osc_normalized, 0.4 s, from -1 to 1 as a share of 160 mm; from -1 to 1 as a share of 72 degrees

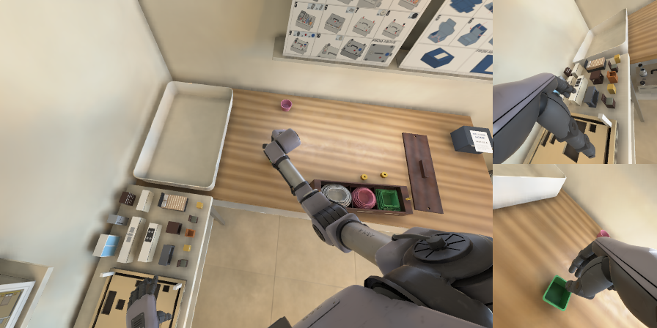R 513 -373 877, -10 6 -99, 86 -50 -12, 14, tips 15 32 124, 22 62 125, 5 61 125, -11 40 66, -27 38 59. L 224 271 1000, 12 0 -99, -99 0 -12, 96, tips 15 12 123, 26 -105 124, 5 -106 125, -16 -106 122, -40 -102 103. Base. Head -31 68. Camera 209 -30 1731, 33 -20 -92, -52 -85 0

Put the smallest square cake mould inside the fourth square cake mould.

[-0.007, 0.004, -0.196, 0.000, 0.000, 0.000, 0.69, 0.000, 0.000, 0.000, 0.000, 0.000, 0.000, 0.000, 0.000, 0.000, 0.000, 0.000, 0.000, 0.000, 0.000, 0.000, 0.000, 0.000, 0.000, 0.000, 0.000, 0.000, -1.00, 0.000, 0.000, 0.000, 0.000, 0.000, 0.000, 0.000, 0.000, 0.000, 0.000, 0.000, 0.000, 0.000, 0.000, 0.000, 0.000, 0.000, 0.000, 0.000, 0.000]
